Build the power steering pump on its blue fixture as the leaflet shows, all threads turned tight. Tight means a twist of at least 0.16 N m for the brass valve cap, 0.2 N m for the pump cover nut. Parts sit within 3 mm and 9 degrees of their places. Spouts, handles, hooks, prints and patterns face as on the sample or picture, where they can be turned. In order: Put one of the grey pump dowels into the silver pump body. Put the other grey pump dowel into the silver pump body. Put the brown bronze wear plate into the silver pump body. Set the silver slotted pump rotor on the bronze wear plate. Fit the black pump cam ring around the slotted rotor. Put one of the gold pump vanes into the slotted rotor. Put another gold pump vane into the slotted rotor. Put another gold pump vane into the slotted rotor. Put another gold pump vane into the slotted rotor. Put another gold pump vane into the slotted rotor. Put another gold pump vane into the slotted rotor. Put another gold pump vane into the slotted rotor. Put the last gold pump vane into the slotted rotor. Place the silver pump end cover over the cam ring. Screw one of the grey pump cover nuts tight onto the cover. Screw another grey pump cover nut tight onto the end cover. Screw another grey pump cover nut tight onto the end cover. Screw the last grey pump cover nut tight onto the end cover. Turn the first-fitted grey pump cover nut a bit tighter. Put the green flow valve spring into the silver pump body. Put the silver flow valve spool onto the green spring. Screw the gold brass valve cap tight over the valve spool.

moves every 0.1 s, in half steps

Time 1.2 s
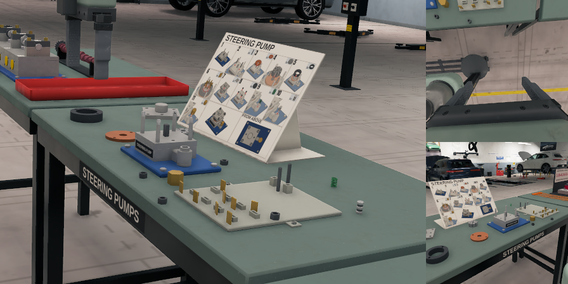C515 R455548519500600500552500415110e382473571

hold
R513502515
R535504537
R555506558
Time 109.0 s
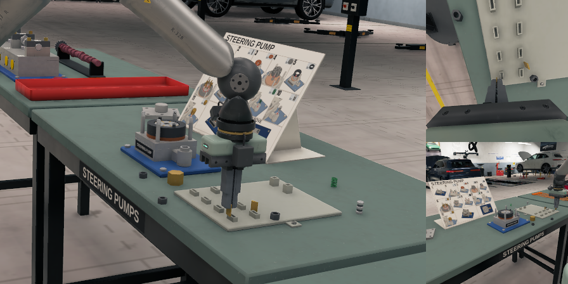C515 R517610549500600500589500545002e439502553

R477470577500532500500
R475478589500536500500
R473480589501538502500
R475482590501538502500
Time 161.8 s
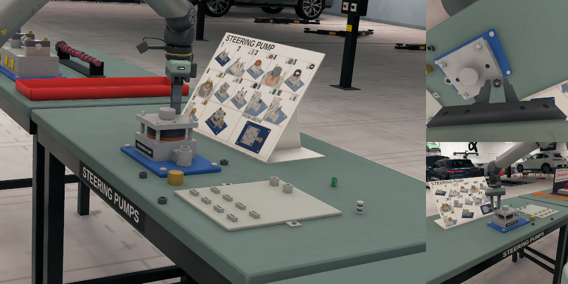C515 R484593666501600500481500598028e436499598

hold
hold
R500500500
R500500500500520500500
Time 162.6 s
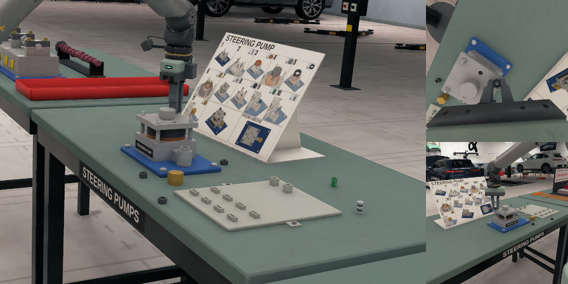C515 R484594666501600500543500591016e432497602

R500500500502614499500
R500500500502614499500
R500500500502612499500
R500500500502600499500
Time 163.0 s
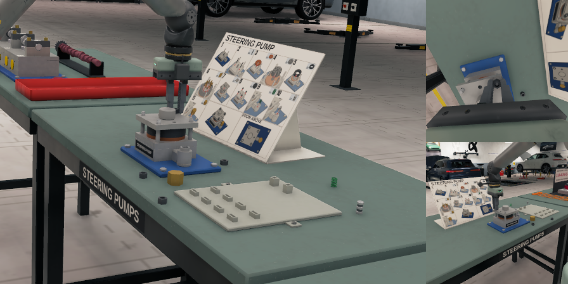C515 R484594666500600500593500536016e427495608

R501500502502572499500
R501500502502548499500
R501500502502538499500
R501500502502536499500
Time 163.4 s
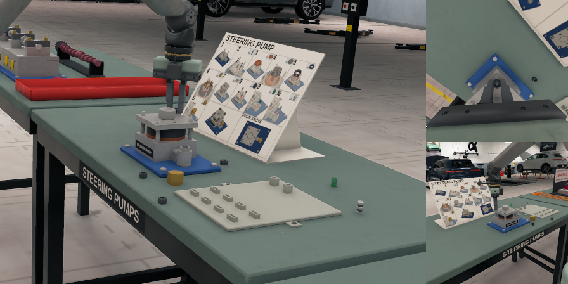C515 R483594666500600499598500481016e425495610

R501500502502536499500
R501500502502548499500
R501500502502578499500
R501500502502604499500
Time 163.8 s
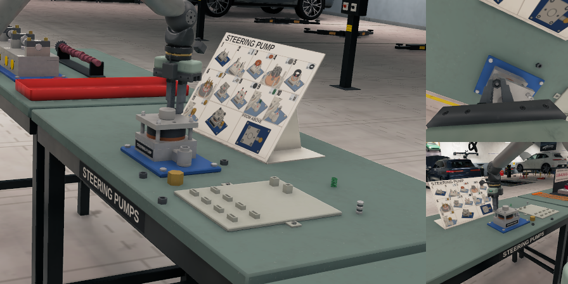C515 R483594666500600500581500442016e423495613

R501500502501612497500
R501500502501612497500
R500500500501612497500
R500500500501612497500
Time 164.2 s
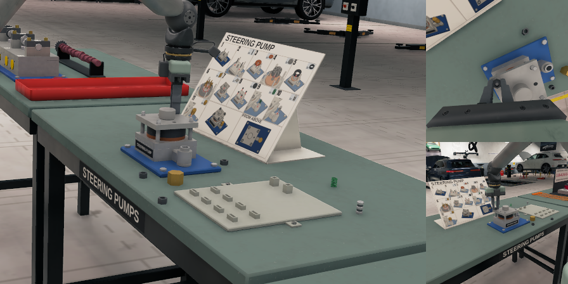C515 R483594666500600500508500400016e419494618

R500500500501612497500
R500500500502600499500
R500500500500572500500
R500500500500548500500
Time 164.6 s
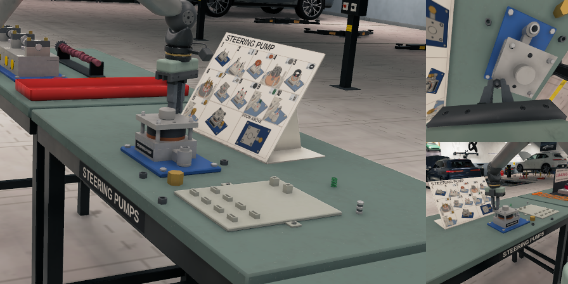C515 R483594667500600500440500420016e415495622

R500500500500538500500
R500500500500536500500
R500500500500536500500
R500500500500548500500
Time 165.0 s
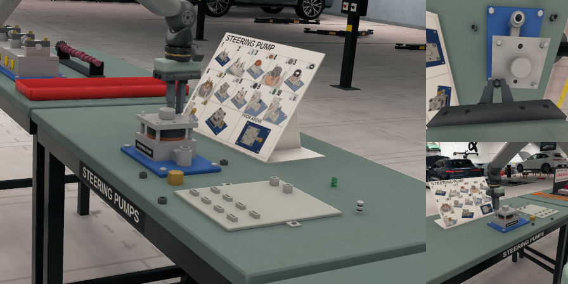C515 R483594667500600500419500441016e414495624

R500500500500578500500
R500500500500604500500
R500500500500612500500
R500500500500594500500
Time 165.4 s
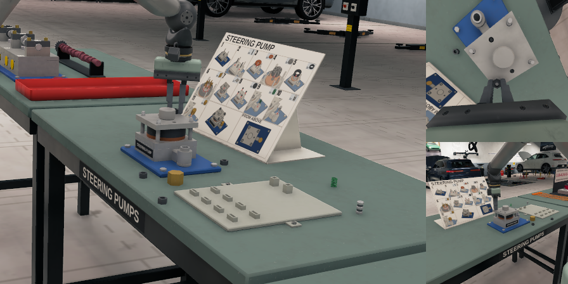C515 R484594667500600500400500499016e411497629

R500500500500550500500
hold
hold
R500500500500500500512
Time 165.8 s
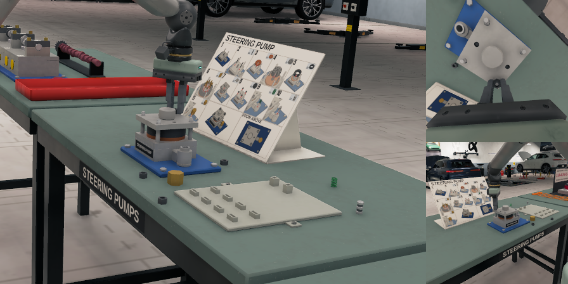C515 R484594667500600500405500531016e410497630

hold
hold
hold
R500500500500496500500
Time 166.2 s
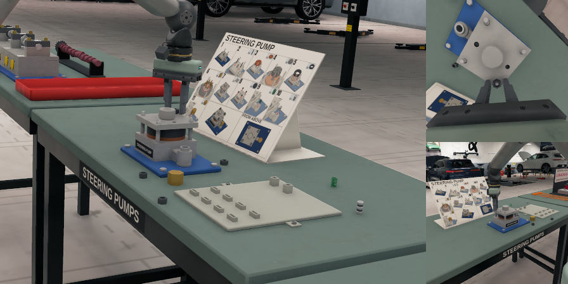C515 R484594667500600500405500531028e410497630

R500500500500460500500
R500500500499416498500
R499500498500394500500
R500500500500388500500
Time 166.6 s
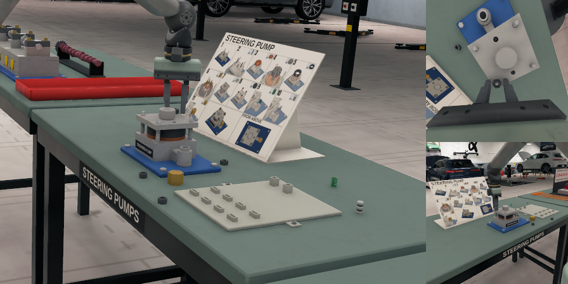C515 R483594666500600500402500478028e412496626

R502500499500386500500
R500500500500386500500
R500500500500388500500
R500500500500388500500
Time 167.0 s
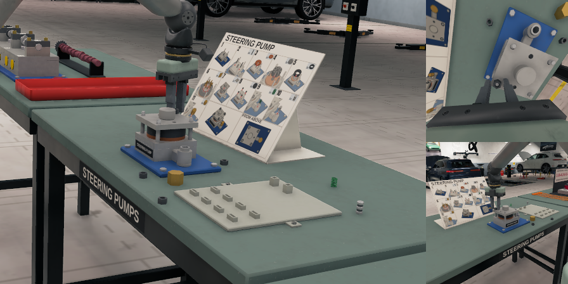C515 R484594666501600500455501411028e416495621

R500500500500388500500
R500500500500388500500
R500500500499388498500
R500500500499388498500
